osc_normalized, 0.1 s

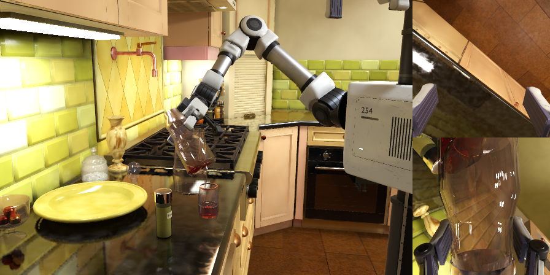R 604 -284 260, 68 64 -37, -31 71 64, 65. L 564 247 515, 0 0 -100, 0 100 0, 96. Camera 1026 627 451, -47 -86 -20, -88 48 0

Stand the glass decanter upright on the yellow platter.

[0.088, -0.095, 0.019, -0.100, -0.047, 0.010, -0.05, 0.000, 0.000, 0.000, 0.000, 0.000, 0.000, -1.00]
